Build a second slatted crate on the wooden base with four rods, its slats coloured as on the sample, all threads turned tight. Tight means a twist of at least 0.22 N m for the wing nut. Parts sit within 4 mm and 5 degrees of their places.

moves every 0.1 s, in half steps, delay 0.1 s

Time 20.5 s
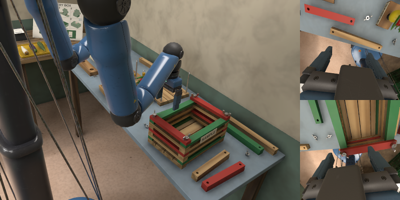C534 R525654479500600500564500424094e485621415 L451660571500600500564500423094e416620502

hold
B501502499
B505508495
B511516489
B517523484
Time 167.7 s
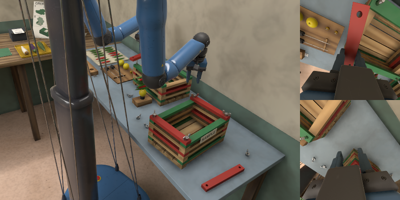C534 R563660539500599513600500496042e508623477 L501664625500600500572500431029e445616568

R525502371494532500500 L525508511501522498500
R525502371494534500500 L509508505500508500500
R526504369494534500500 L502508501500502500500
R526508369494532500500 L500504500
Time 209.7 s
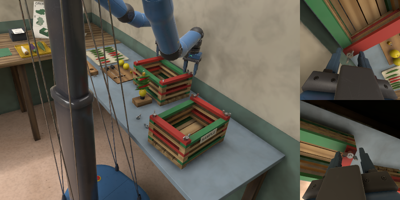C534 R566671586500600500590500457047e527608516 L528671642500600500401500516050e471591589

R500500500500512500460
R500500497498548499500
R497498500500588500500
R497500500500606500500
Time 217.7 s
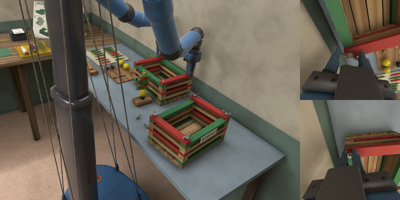C534 R566671585500600500423500436016e527608516 L528671641500600500402500479050e471591589

L499500502500388500500
L500500500500388500500
L500500500500386500500
L500500500500386500500
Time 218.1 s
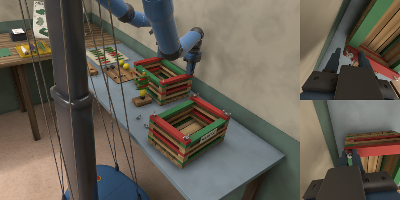C534 R566671585500600500423500436016e527608516 L528671641500600500452500412050e471591589

L500498500500388500500
L500498500500388500500
L497500500500386500500
L497500500500386500500
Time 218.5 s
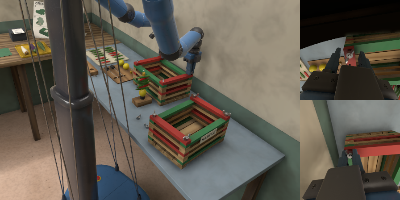C534 R566671585500600500423500436016e527608516 L528671641500600500537500407050e471591589

L500500500500388500500
L500500500500388500500
L500500500501388498500
L499500502501388498500
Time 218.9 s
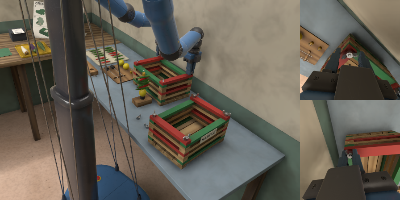C534 R566671585500600500423500436016e527608516 L528671641499600500595501468050e471591589

L500500500498386499500
L500500500498386499500
L499500502500388500500
L499500502500396500460
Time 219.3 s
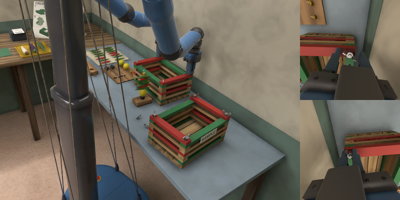C534 R566671585500600500423500436016e527608516 L528671641500600500585500552050e471591589

L500498500500436500460
L500498500500480500460
L500500500500502500500
L500500500500512500500
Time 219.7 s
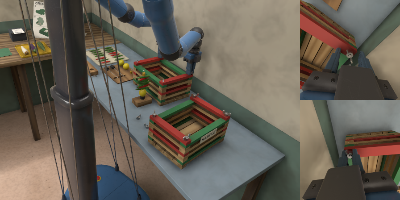C534 R566671585500600500423500436016e527608516 L528671641500600500550500587050e471591589

L500500500500542500462
L500500500500574500500
L500500500500588500500
L500500500500590500500
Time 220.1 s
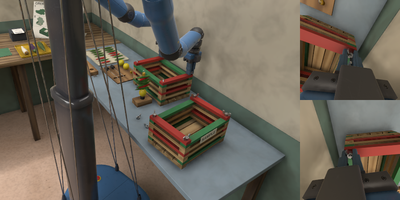C534 R566671585500600500423500436016e527608516 L528671641500600500574500567016e471591589

L500500500500592500500
L500500500500590500500
L500500500500574500500
L500500500500556500500
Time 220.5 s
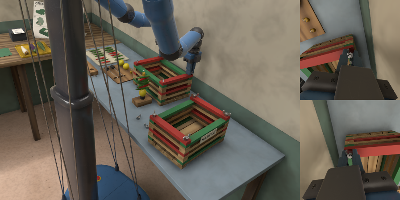C534 R566671585500600500423500436016e527608516 L528671641500600500600500504016e471591589

L500500500500530500500
hold
L500500500500502500500
hold
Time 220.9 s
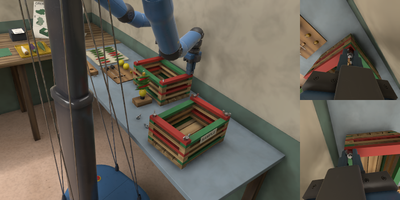C534 R566671585500600500423500436016e527608516 L528671641500600500597500478016e471591589

hold
R500500503500524500500 L500500500500522500500
R500500503500546500500 L500500500500544500500
R500500503501550498500 L500500500500548500500
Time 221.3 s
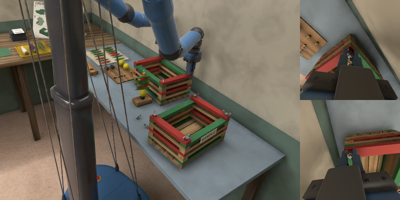C534 R566671585500600500419499442016e527608516 L528671641500600500595500470016e471591589

R500500503501546498500 L500500500500544500500
R500500503501530498500 L500500500500526500500
L500500500500508500500
R500500503500506500500
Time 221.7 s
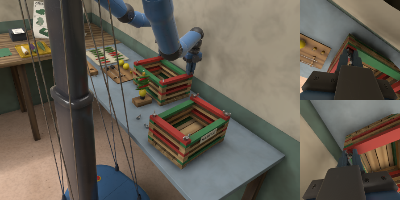C534 R566671585500600500405500468016e527608516 L528671641500600500582500443016e471591589

hold
hold
L500500500500512500500
L500500500500524500500
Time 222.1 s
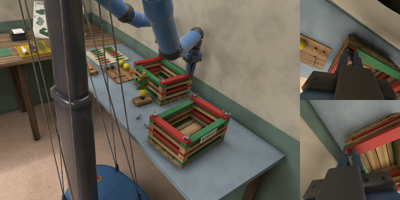C534 R566671585500600499405500469016e527607516 L528671641500600500582500443016e471591589

L500500500500518500500
hold
hold
L500500500500522500500
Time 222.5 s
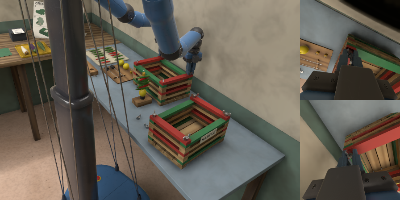C534 R566671585500600499405499469016e527607516 L528671641500600500575500434016e471591589

L500500500500542500500
L500500500500548500500
L500500500500548500500
L500500500500548500500
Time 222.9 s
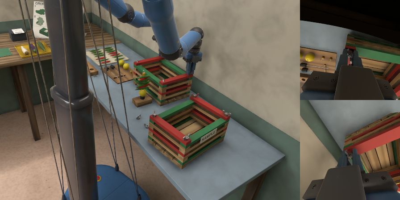C534 R566671585500600499405499469016e527607516 L528671641500600500555500417016e471592589

L500500500500550500500
L500500500500550500500
L500500500500548500500
L500500500500548500500
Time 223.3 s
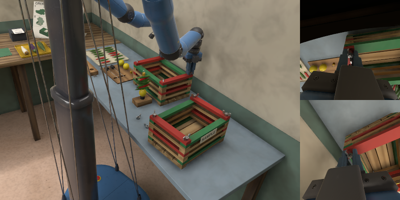C534 R566671585500600499405499469016e527607516 L528671641500600500520500402016e471591589

L500500500500548500500
L500500500500550500500
L500500500500550500500
L500500500500548500500
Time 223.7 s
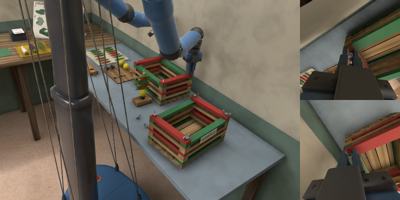C534 R566671585500600499405499469016e527607516 L528671641500600500483500401016e471591589

L500500500500548500500
L500500500500548500500
L500500500500548500500
L500500500500550500500
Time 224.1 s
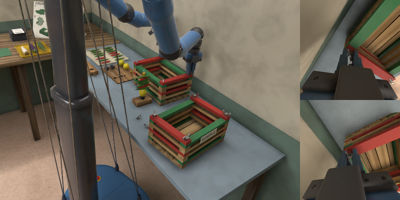C534 R566671585500600499405499469016e527607516 L528671641500600500448500415016e471591589

L500500500500550500500
L500500500502548501500
L500500500500548500500
L501500498500548500500
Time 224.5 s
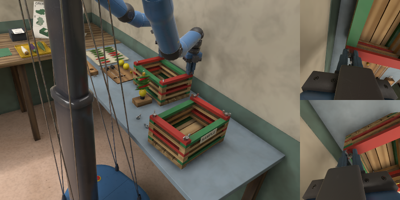C534 R566671585500600499405499469016e527607516 L528671641500600500420500440016e471591589

L500500500500550500500
L500500500500550500500
L500500500500546500500
L500500500500528500500
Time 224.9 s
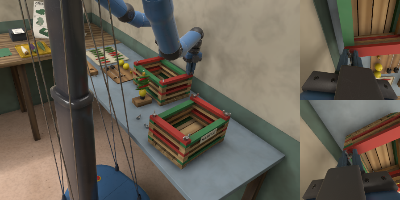C534 R566671585500600499405499469016e527607516 L528671641500600500403500474016e471591589

hold
hold
L500500500500502500534
L500500500500494500500
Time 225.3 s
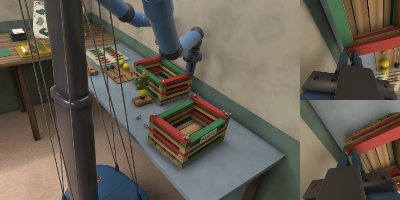C534 R566671585500600499405499469016e527607516 L528671641500600500401500486016e471591589

L500500500500454500500
L500498500500412500500
L500498500500394500500
L500500500500392500500
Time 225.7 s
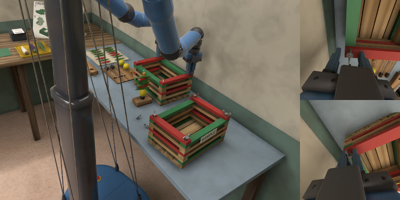C534 R566671585500600499405499469016e527607516 L528671641500600500417500444050e471591589

L500500500500392500500
L500500500500392500500
L499500502500392500500
L499500502500392500500
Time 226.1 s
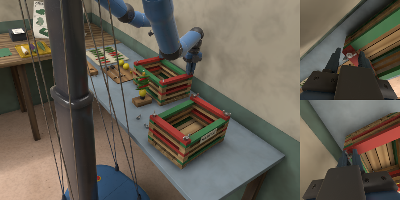C534 R566671585500600499405500469016e527607516 L528671641500600500485500401050e471591589

L500500500500392500500
L500500500500392500500
L500500500500392500500
L499500502500392500500
